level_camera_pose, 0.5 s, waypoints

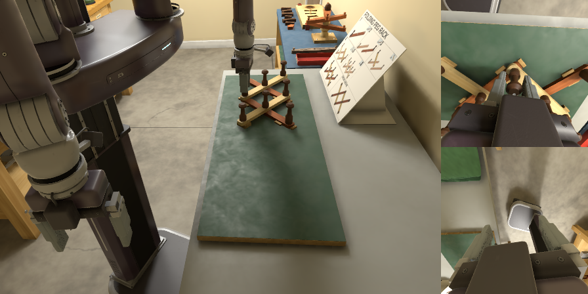R -229 405 303, 0 100 0, -100 0 -4, 94. L 56 551 1070, 0 100 0, 23 0 97, 35. Base. Camera 633, -4 61 79, 100 7 0
R443601326500600500400500496094 L514638517500600500523500597035 B500500500

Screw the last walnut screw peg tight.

L514638517500600500463500593035
